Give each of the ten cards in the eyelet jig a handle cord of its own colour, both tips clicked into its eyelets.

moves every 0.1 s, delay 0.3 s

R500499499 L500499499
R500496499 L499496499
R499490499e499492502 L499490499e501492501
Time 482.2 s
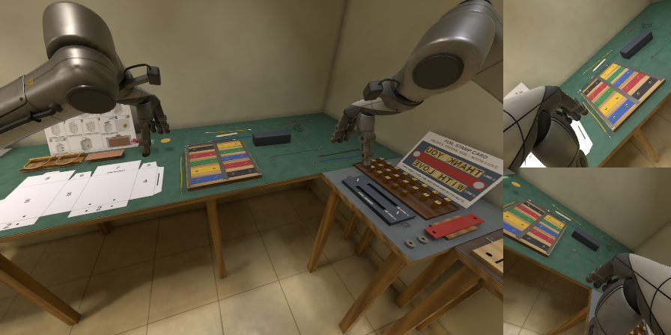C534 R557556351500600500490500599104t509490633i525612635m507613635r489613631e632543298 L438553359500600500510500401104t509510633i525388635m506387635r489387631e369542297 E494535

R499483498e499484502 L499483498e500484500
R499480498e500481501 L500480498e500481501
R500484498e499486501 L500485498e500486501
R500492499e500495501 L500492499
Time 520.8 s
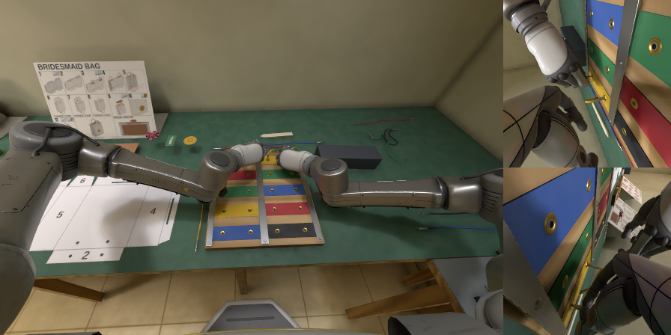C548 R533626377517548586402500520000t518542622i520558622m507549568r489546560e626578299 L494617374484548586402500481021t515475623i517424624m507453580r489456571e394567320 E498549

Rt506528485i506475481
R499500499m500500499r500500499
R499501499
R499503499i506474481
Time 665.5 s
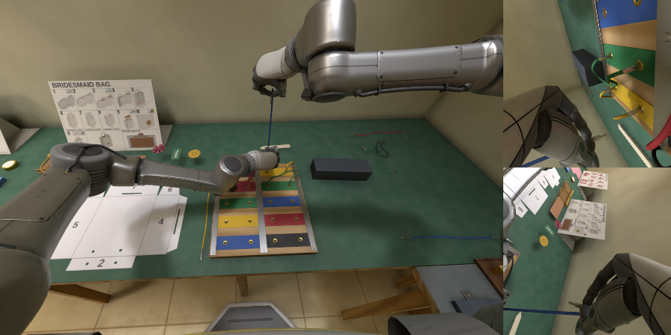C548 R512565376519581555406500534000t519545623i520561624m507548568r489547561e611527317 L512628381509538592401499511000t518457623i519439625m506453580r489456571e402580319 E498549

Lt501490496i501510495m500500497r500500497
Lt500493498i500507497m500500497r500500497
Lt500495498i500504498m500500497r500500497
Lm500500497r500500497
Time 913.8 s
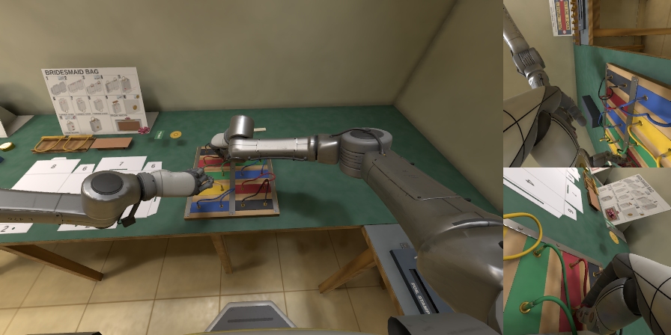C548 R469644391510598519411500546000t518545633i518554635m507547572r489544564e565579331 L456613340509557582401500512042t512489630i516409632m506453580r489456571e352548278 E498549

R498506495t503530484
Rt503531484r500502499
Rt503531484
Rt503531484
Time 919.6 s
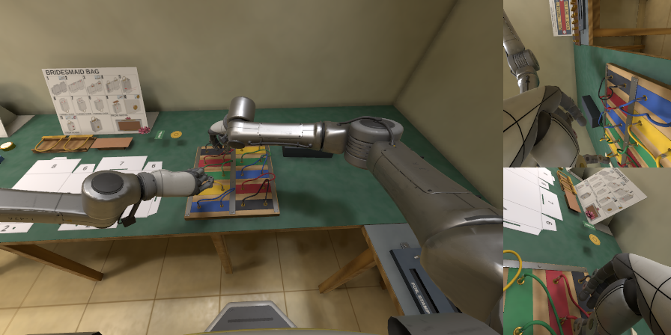C548 R469630389504600506421500561022t515532634i525571636m507569636r489544572e567573333 L456613340509557582401500512042t512489630i516409632m506453580r489456571e352548278 E498549

Rt500499500i501500500m500502500
hold
Ri500501500r500501500
hold
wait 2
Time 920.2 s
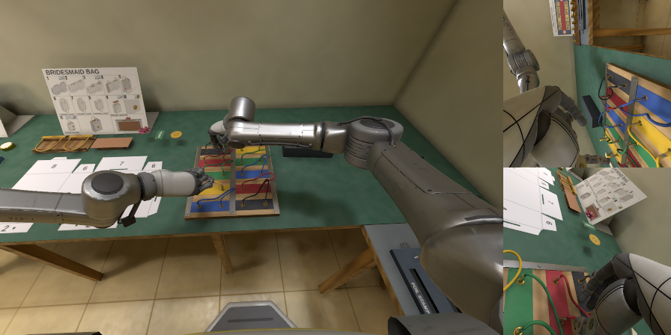C548 R469630389504600506421500561019t516533634i526568635m507568635r489544572e567573333 L456613340509557582401500512042t512489630i516409632m506453580r489456571e352548278 E498549

R501506499500499500500t500502500i500498500m500498500
R501514499t500505499m500497499r500500499
R501518499t500500501i500500501m500499500r500499500
R501517499t500502500i500499500m500499500
R501515498t501509497i499495498m500495498r500500498
R502512499500500501500t500500501i500499500m500500501r500501500
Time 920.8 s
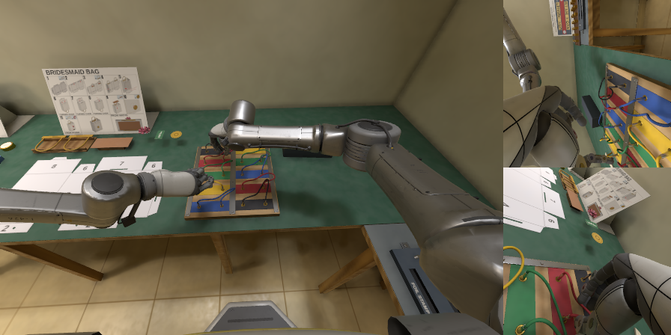C548 R469634389505600506420500560014t516536634i525566635m507566635r489544571e567575333 L456613340509557582401500512042t512489630i516409632m506453580r489456571e352548278 E498549

R502508499t499497501m500502501
R501504499r500500501
hold
hold
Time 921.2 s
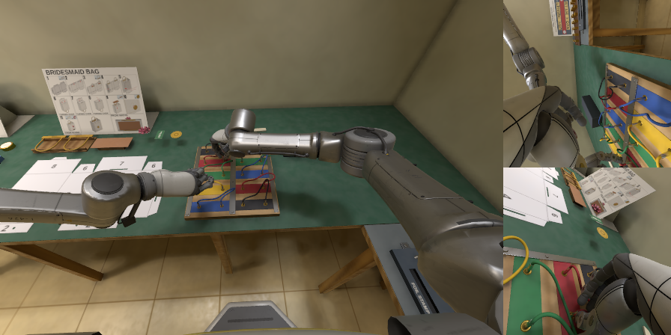C548 R469640389504600506420500560012t516537634i525566635m507565635r489544571e566579331 L456613340509557582401500512042t512489630i516409632m506453580r489456571e352548278 E498549

hold
R501499499t501503500i500497500m500497500
Rt501506500i500494500m500495500
Ri500494500m500494500
Rt501505500i500494500m500494500
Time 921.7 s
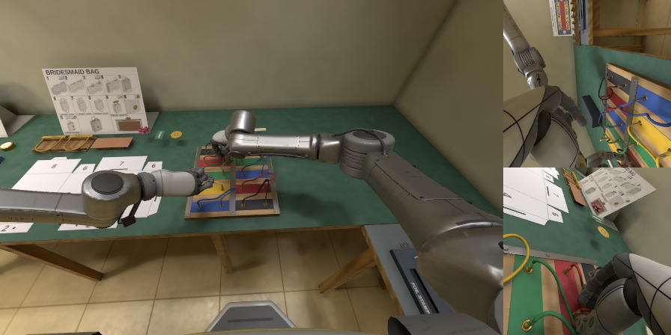C548 R469641389504600506420500560015t516535634i525566636m507566636r489544571e566580331 L456613340509557582401500512042t512489630i516409632m506453580r489456571e352548278 E498549

Rt501505500i500494500m500494500
Ri500493500m500494500
Rt501505500i500493499m500494500
Rt501507500i500494498m500493499
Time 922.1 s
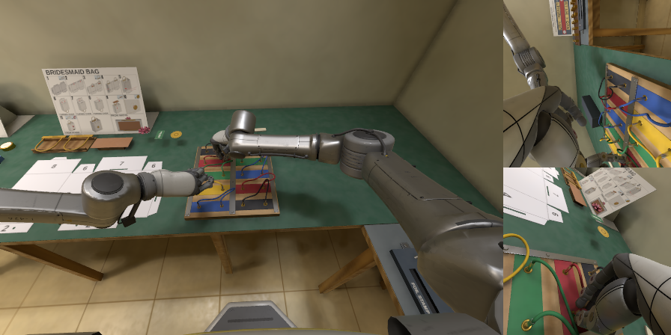C548 R469641389504600506420500560001t517542635i526558636m507559636r489544571e566580331 L456613340509557582401500512042t512489630i516409632m506453580r489456571e352548278 E498549

Rt501508499
Rt502516494i497492497m499490495r500500499
Rt504533485i494485494m497482490r500500497
Rt507546473i492479489m496475484
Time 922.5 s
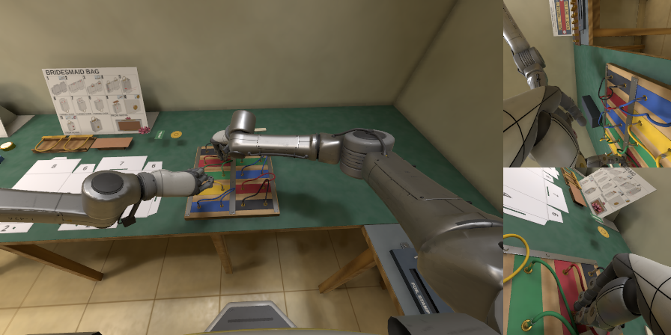C548 R469641389504600506420500560000t517542636i527553635m508556638r489544571e566580331 L456613340509557582401500512042t512489630i516409632m506453580r489456571e352548278 E498549

Rt506544475i493483491m496477485r500500497
Rt505538480i493486493m497480488r500500497
R500498499500500500500t504531485i494486494m498487492r500500497
Rt503526488i495487494m499490494r500500497
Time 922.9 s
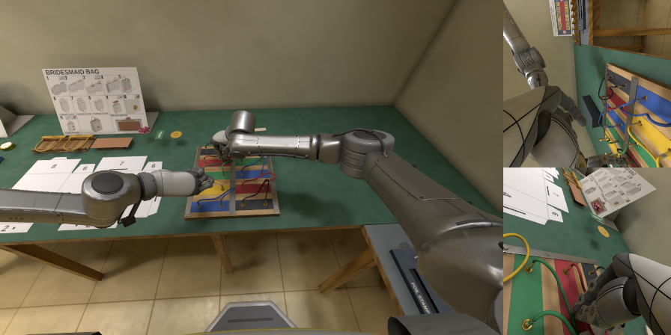C548 R469641389504600506420500560000t518546635i527550634m507553636r489544568e566580331 L456613340509557582401500512042t512489630i516409632m506453580r489456571e352548278 E498549

Rt502521492i496490496m499493496r500501498
Rt502515494i497493497m499495497
Rt501510497i499496499m501498499r500501501
R501498498t501509497m501499499r500500502
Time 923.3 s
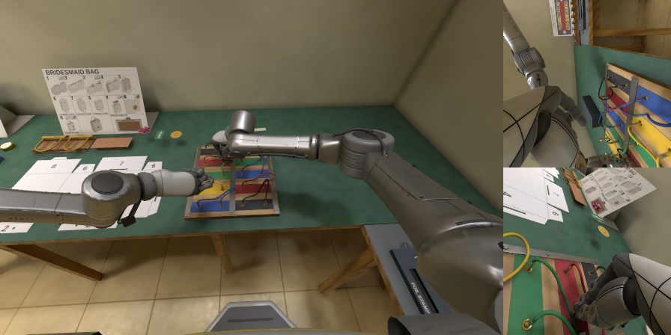C548 R469641389504600505420500560000t518546635i526551635m506549635r489544564e566580331 L456613340509557582401500512042t512489630i516409632m506453580r489456571e352548278 E498549

Rt501509497r500500503
Rt501509497
R501498499t501509497
R501496500t501509497r500499501
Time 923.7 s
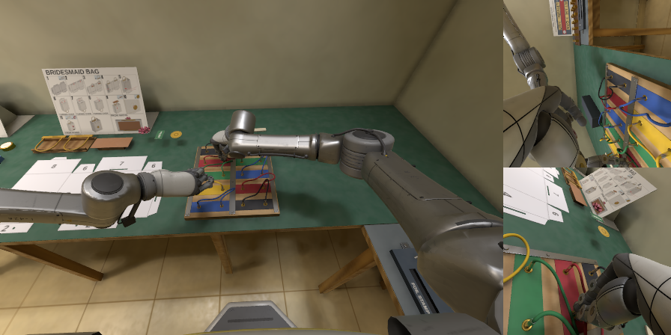C548 R469641389504600505420500560000t518546635i527552635m507549635r489545566e566580331 L456613340509557582401500512042t512489630i516409632m506453580r489456571e352548278 E498549

R500494501t501509497
R500494503t501509497
R499495504t501509497
R499496503t501509497
R500497502t501510497
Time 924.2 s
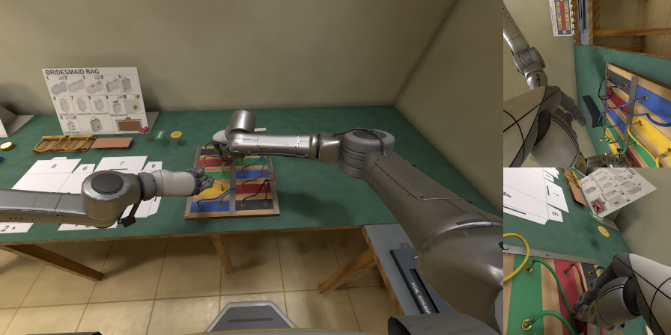C548 R469641390504600505420500560000t518545635i527552635m506549635r489544568e565579331 L456613340509557582401500512042t512489630i516409632m506453580r489456571e352548278 E498549

R501498502t501511497
R501499501
R501500501
R501501501t501512496
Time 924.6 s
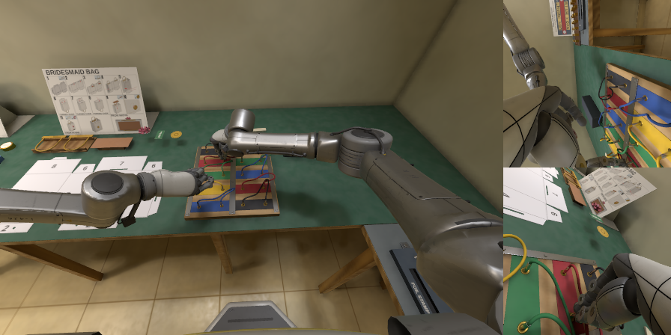C548 R468641391504600505420500560000t517543636i526549634m507550635r489544568e564579332 L456613340509557582401500512042t512489630i516409632m506453580r489456571e352548278 E498549

R501501501t501512496
Rt501512496
Rt501512496
Rt501512496
Rt501512496
Rt501512496
Rt501512496
R502500500t501508497i500501500m500501499
R502498498t500499499i501509502m500510501r500500502
R502498498t498490499i502517502m500518501r500500503
R502498498t498488499i501520501m500519501r500500503
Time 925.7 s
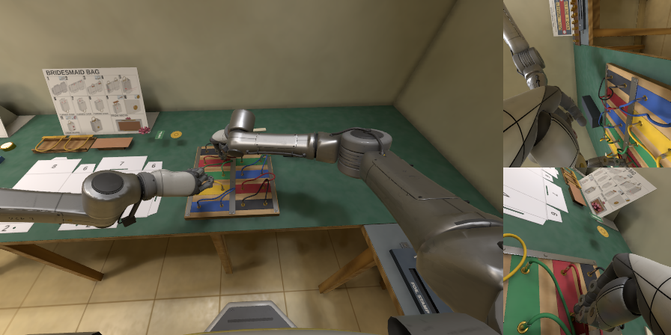C548 R468641391504600505420500560000t517543635i525549634m506550634r489544568e564579332 L456613341509557582401500512042t512489630i516409632m506453580r489456571e352549278 E498549

R502492498t498490500i500519500m500513501
R502483498500501500500t499495500i499508499m500505500
R501480499499506501500t500499500i499501500m500501500
R501485499499513501500m500499500
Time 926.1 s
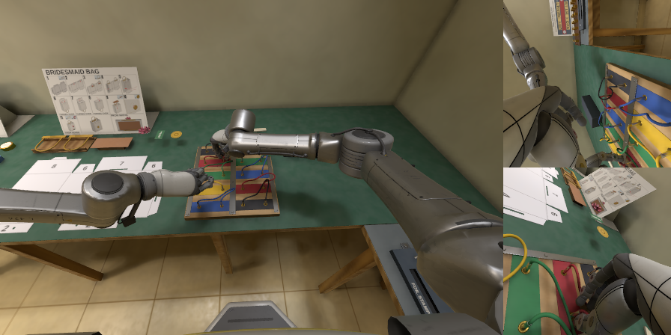C548 R469640390504600505420500560017t516534634i526566636m506568635r489544571e565579331 L456613340509557581401500512042t512489630i516409632m506453580r489456571e352548278 E498549

R502492499499518501500
R502496499499520502500e495506498
R502497499498520502500
R502497499498519502500
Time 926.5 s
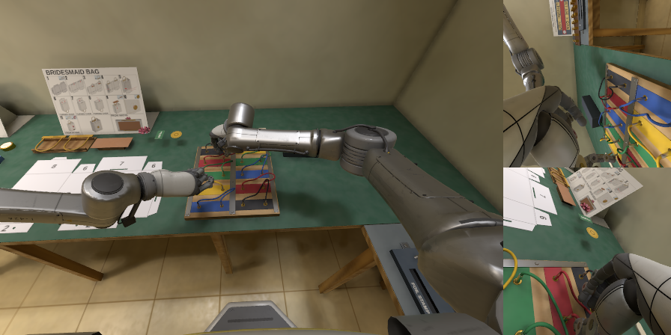C548 R469634390504600504428500570022t515531634i525570636m506570635r489544571e566578332 L456613340509557582401500512042t512489630i516409632m506453580r489456571e352548278 E498549

R501497499499517502500
R501497499499515501500
R501498499500510500500
R502499499500504500500
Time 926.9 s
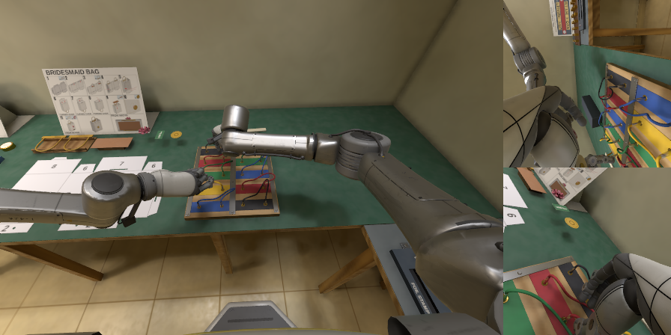C548 R469633390501600500453500588022t515531634i525570636m506570635r489544571e563581331 L456613340509557582401500512042t512489630i516409632m506453580r489456571e352549278 E498549

hold
hold
hold
Rt500498501i500503501m500498499
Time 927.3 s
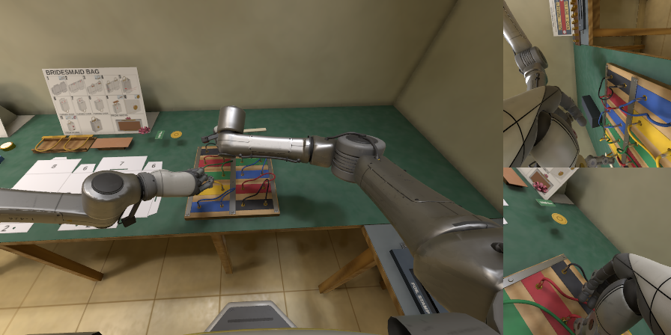C548 R469633390500600500461500592022t515531634i525570636m506570635r489544571e562582331 L456613340509557582401500512042t512489630i516409632m506453580r489456571e352549278 E498549

Rt498488502i499515503m499488490
Rt495473502i495530502m499480472
Rt494465499i495535499m500479459
Rt496471496i493526495m501492462
Ri495513496m501498475
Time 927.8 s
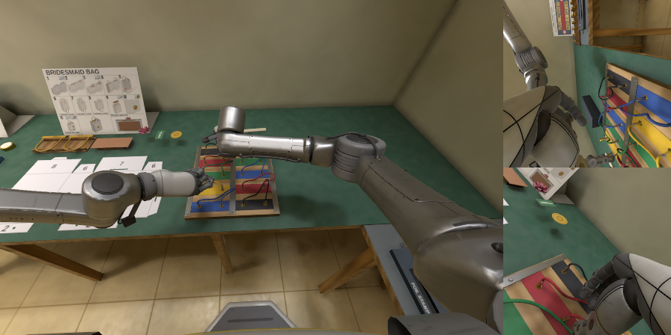C548 R469633390500600500461501592030t514524636i525580638m506561629r489544571e562582331 L456613340509557582401500512042t512489630i516409632m506453580r489456571e352549278 E498549

Rt499494498m501501488
hold
Rt500502500i499501499m500500498
Rt501506501i500498500
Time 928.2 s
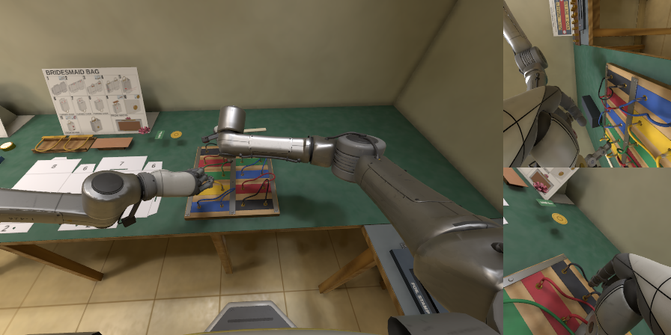C548 R469633390500600500461501592070t509491633i517608635m507547582r489544571e562582331 L456613340509557582401500512042t512489630i516409632m506453580r489456571e352549278 E498549

R501500499t502509501i500495500
Rt502510500i500494499
R500500499t502511500
R501500499t502510497i500497498
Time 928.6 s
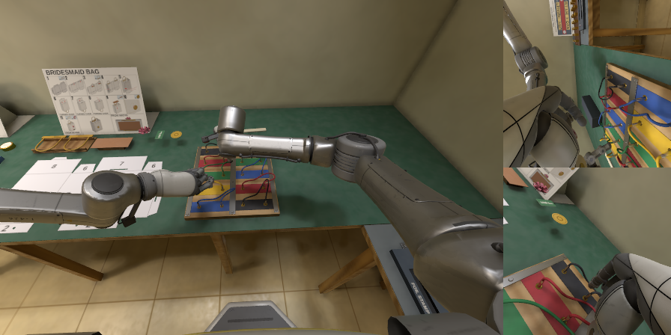C548 R469633390500600500461501592064t509495634i516604637m507547580r489544571e562582331 L456613340509557582401500512042t512489630i516409632m506453580r489456571e352549278 E498549

R501501499t502510494i500496499
R501501499t503510491i500493496
R501501499t503510491i500491493
R501501499t502510494i500490490
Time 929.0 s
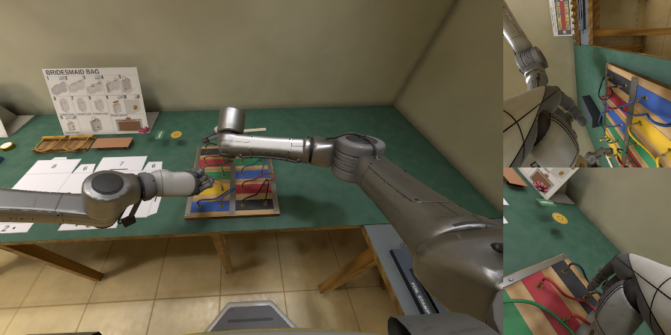C548 R469633390500600500461501592048t512509632i516598636m507547580r489544571e562583331 L456613340509557582401500512042t512489630i516409632m506453580r489456571e352549278 E498549

R501501499t502509498i500490492
R501501499t501506499i501490495
R501502499i501490499
R501503499i501490500
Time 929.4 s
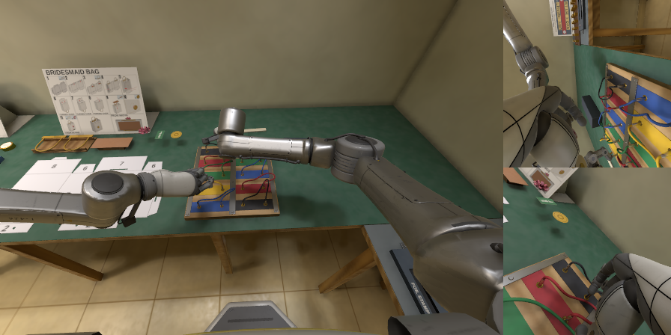C548 R469634390500600500461501592028t515522623i516585627m507547580r489544571e562583330 L456613340509557582401500512042t512489630i516409632m506453580r489456571e352549278 E498549

R501503499t500502500i501490500
R501504499t501503500i501494499
R501504499t501506500i501495499
R501504499t501504500i500497500
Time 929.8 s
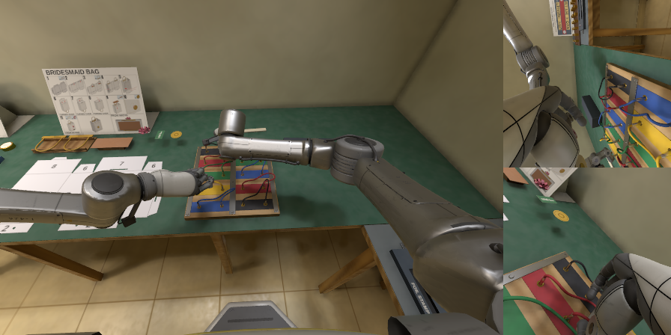C548 R469636390500600500461501592017t516526622i518571624m507547580r489544571e561584330 L456613340509557582401500512042t512489630i516409632m506453580r489456571e352549278 E498549

R500505499t501504500
R500505499t501504500
R501504499t500501500i500499499
R502503499t500504499i501494498m500500499r500500499
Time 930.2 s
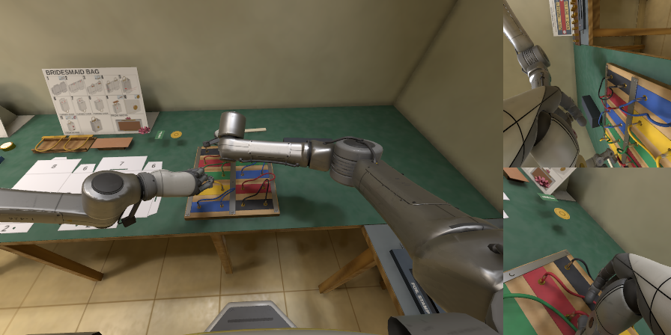C548 R469638390500600500461501592009t516531622i518566624m507547580r489544571e561585330 L456613340509557582401500512042t512489630i516409632m506453580r489456571e352549278 E498549

R501502499t500501500i500499500m500501500r500500501
R501500499501500500500t500502500i500498500m500501500r500499500
R501499499i499503501m500500501r500500501
hold
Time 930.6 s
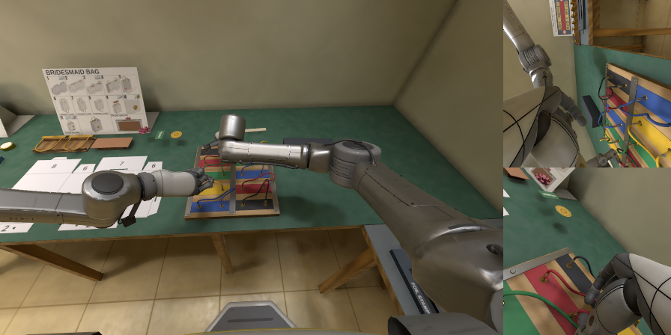C548 R469640390500600499461501592004t517535622i519563623m507547579r489544571e561586329 L456613340509557582401500512042t512489630i516409632m506453580r489456571e352549278 E498549

hold
R501501499500500501500t500501500i500497500
R501504498t501504501i501495500
R502505499i501495500
R501504499t501504500i501495500
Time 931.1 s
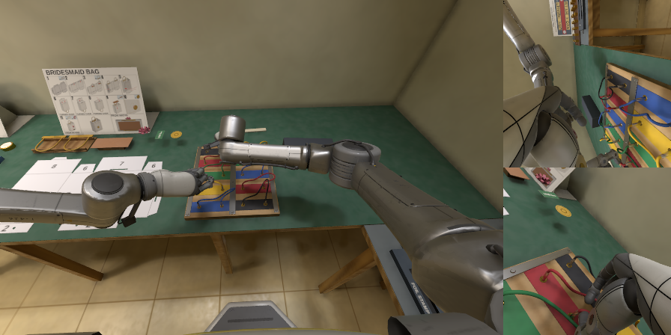C548 R469640390500600500461500592005t517536622i518566624m507547580r489543572e561587329 L456613340509557582401500512042t512489630i516409632m506453580r489456571e352549278 E498549

R501503499t501505500i500495500
Rt501505500i500495500
R501501499t501505500i501495499
Rt501505500i501495499
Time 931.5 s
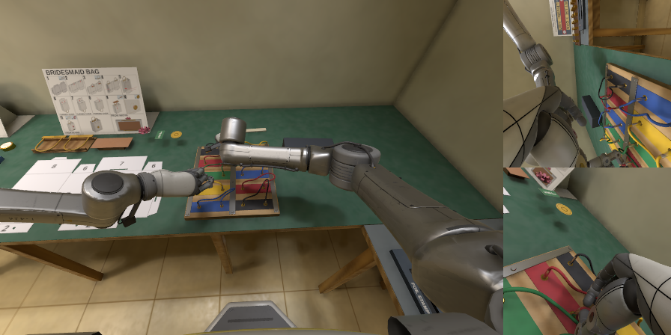C548 R469642390500600500461500592000t518540622i519560624m507547580r489543572e561588328 L456613340509557582401500512042t512489630i516409632m506453580r489456571e352549278 E498549

Rt501506499i500498499
Rt501508497i501493497m500500499r500500499
Rt502519491i503482489m500500497r500500497
Rt504529483i506473480m500500496
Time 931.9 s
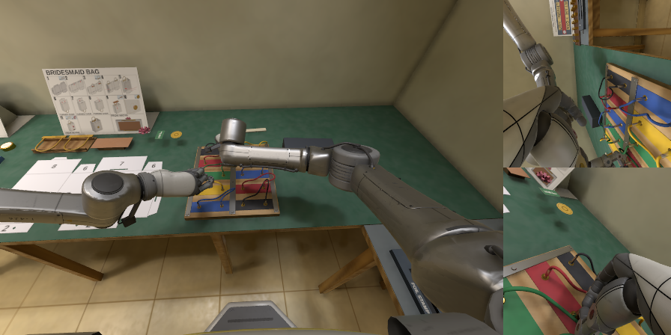C548 R469643390500600500461500592000t518543623i520557624m507547580r489543572e561588328 L456613340509557582401500512042t512489630i516409632m506453580r489456571e352549278 E498549

Rt504531481i506471477r500500497
Rt504530481m500500497r500500497
Rt504530482m500500497r500500497
Rt504530482m500500497r500500497
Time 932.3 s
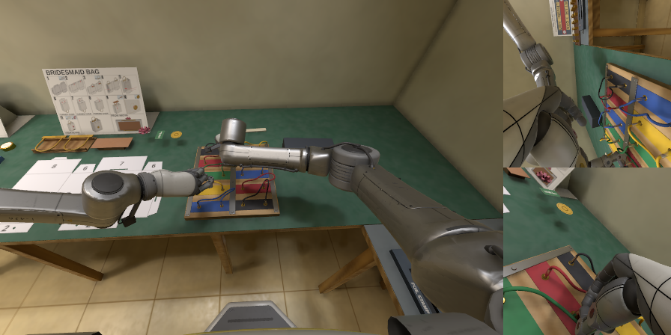C548 R469643390500600500461500592000t519545623i520557624m507547577r489544569e561588328 L456613340509557582401500512042t512489630i516409632m506453580r489456571e352549278 E498549

R501500499t504530482m500500497r500501497
R501501499t504530482m500500497r500501497
R501502499t504530482m500500497r500501497
R501503499t504530482m500500497r500501497
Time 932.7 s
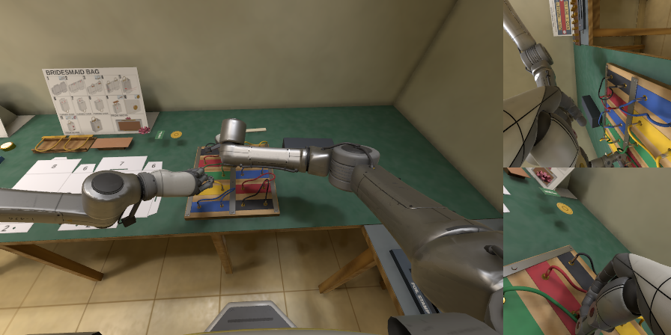C548 R469643390500600500461500592000t519545623i520557624m507547574r489544566e561588328 L456613340509557582401500512042t512489630i516409632m506453580r489456571e352549278 E498549

Rt504530482m500501497
R501504499t504530482r500501498
Rt504530482m500501499r500501499
Rt504530482
Rt504530483
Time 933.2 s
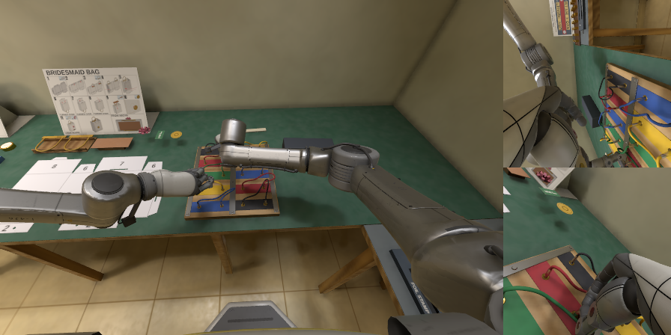C548 R469643390499600500461499592000t519545622i520557624m507547569r489545561e560589328 L456613340509557582401500512042t512489630i516409632m506453580r489456571e352549278 E498549

Rt504530483
Rt504530483
Rt504530482
Rt504530482
R501505499t504530483
R501506499t504530483
R501507498t504530483
R502508498t504530483
R502509499t504530483
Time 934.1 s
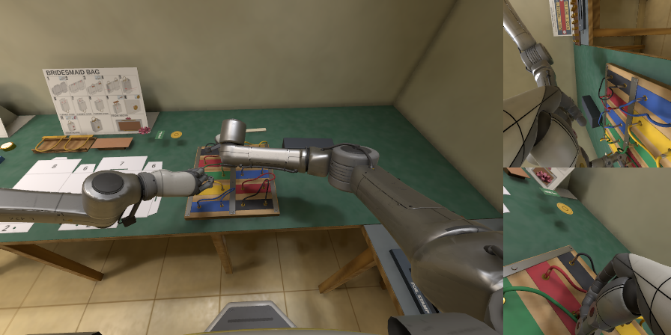C548 R469643391499600501461499592000t519545622i520557624m507548568r489546560e560589328 L456613341509557582401500512042t512489630i516409632m506453580r489456571e352549279 E498549

R502509499t504530483
Rt504530483i506472479
Rt504530483
Rt504530483
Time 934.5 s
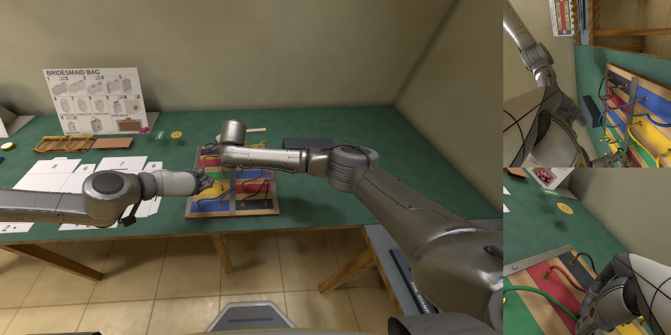C548 R469644391499600501461499592000t519545622i520557624m507548568r489546560e560589328 L456613341509557582401500512042t512489630i516409632m506453580r489456571e352549279 E498549

Rt504530483
Rt504530483
Rt504530483
Rt504530483
R501510498t504530483
R501511498t504530483
R501512498t504530483
R501513498t504530483
Rt504530483
R502513498t504530484
Rt504530484
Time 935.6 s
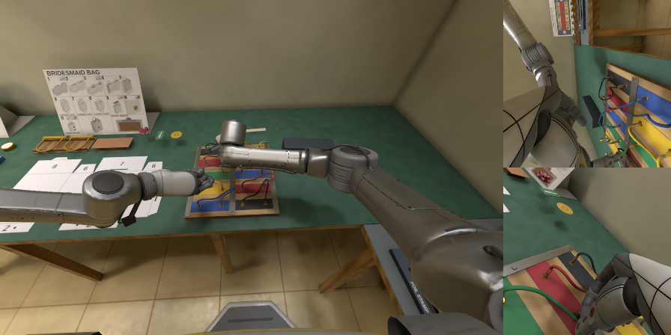C548 R469644391499600501461499592000t519544621i520557623m507548568r489546560e560590329 L456613341509557582401500512042t512489630i516409632m506453580r489456571e352549279 E498549

Rt504530484
Rt504530484
Rt504530484
Rt504530484
R501510498t503524488i505477484m500500502r500500502e498500500
R501505498t500508496i501492494m500500504r500499506
R502502498t499494501i499506500m500500507r500498508
R502499499t499492501i499509501m500499509r500499506
R501496498t498491502i498510502r500499505
R501494498t499493501m500499504r500499504
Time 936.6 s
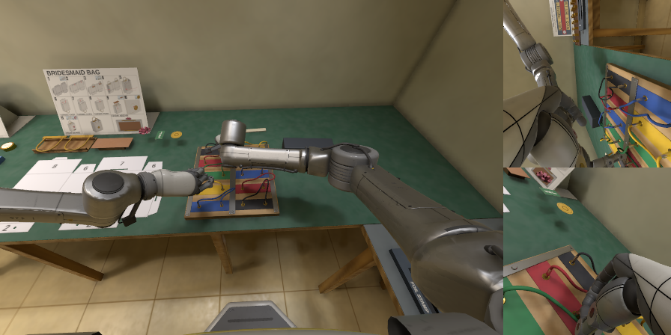C548 R469644391499600501461499592000t519543621i520557623m507548570r489546563e560588329 L456613341509557582401500512042t512489630i516409632m506453580r489456571e352549279 E498549

R501489498t500498500i500501500m500500502
R501484499
R496480503t500501500
R489478509t500501500
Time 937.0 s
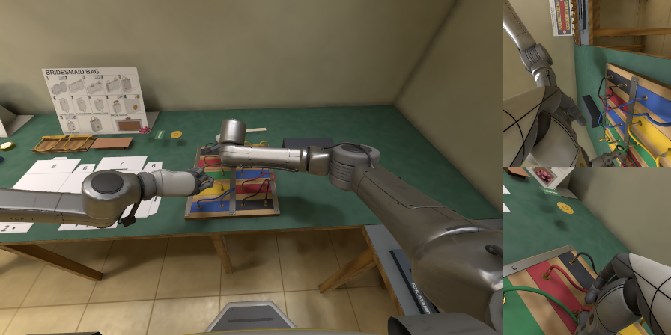C548 R469642390500600500461500592007t517534623i518568624m507547579r489544571e561587328 L456613340509557582401500512042t512489630i516409632m506453580r489456571e352548278 E498549

R480483515
R473491521
R469498523
R468499524
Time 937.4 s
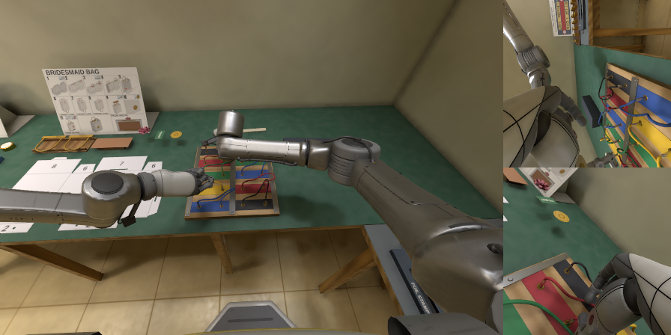C548 R467636392500600500461500592006t517535622i519566624m507547580r489543572e558584330 L456613340509557582401500512042t512489630i516409632m506453580r489456571e352548278 E498549

R472505521
R479512516
R489517509
R497516503
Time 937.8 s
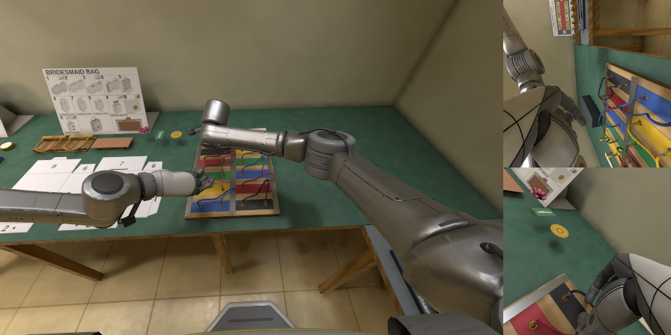C548 R455634401500600499461501592005t517535622i519566624m507547580r489543572e541579331 L456613340509557582401500511042t512489630i516409632m506453580r489456571e352548278 E498549

R501511500
hold
hold
hold
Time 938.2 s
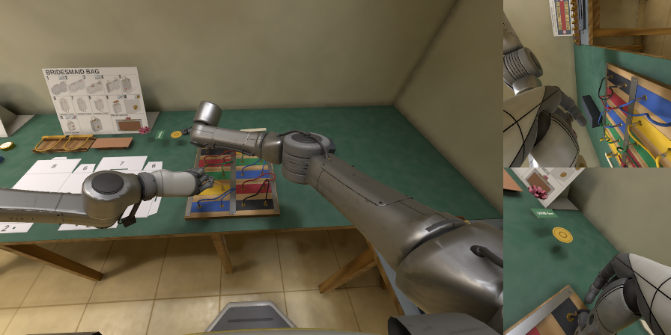C548 R449641406500600500461500592005t517535622i519566624m507547580r489543572e529580327 L457613340509557582401500512042t512489630i516409632m506453580r489456571e352548278 E498549

R501501498t500503500i500497500
R501503498t501505500i501495500
R501503498t501505500
R501502498t501505500i501495500
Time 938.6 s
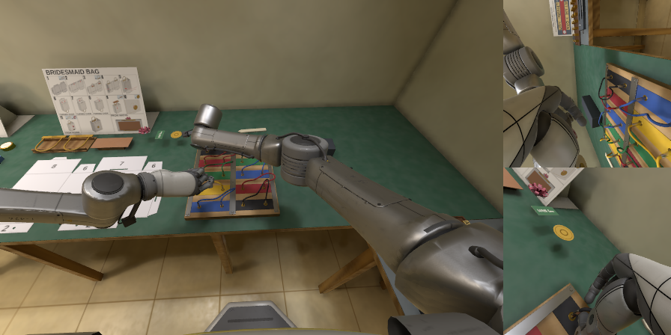C548 R449641407500600500461500592005t517535622i519566624m507547580r489543572e528580327 L457613340509557582401500512042t512489630i516409632m506453580r489456571e352548278 E498549

Rt501505500i500495500
Rt501505500i500495500
Rt501505500i500495500
R502500499t501506500i501494499
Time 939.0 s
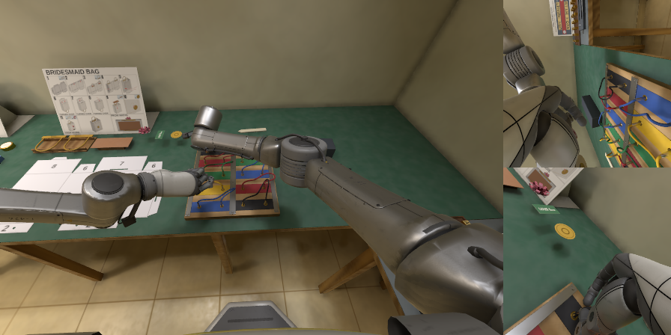C548 R448643406500600500461500592000t518541622i520561624m507547580r489543572e528581327 L457613340509557582401500512042t512489630i516409632m506453580r489456571e352548278 E498549

Rt501507497i501493496r500500499e495496501
Rt503519491i504482489m500500498r500500497
Rt504529483i506473480m500500496
R501499498500500500500t504532481i507471478r500500497
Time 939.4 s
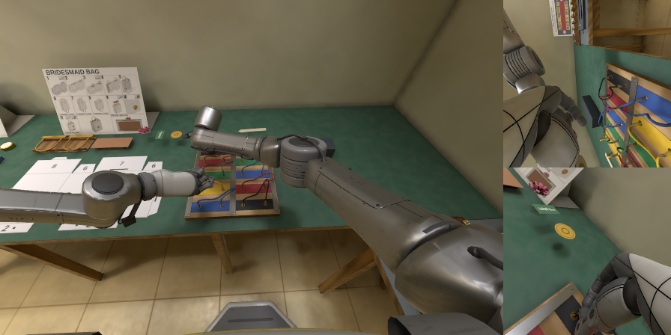C548 R448643407500600500461500592000t518543624i519558625m507547580r489543572e528581327 L457613340509557582401500512042t512489630i516409632m506453580r489456571e352548278 E498549

Rt504531482m500500497r500500497
R501500498t504531481m500500497r500500497
R501502499t504531481m500500497r500500497
R501503499t504531481m500500497r500501497
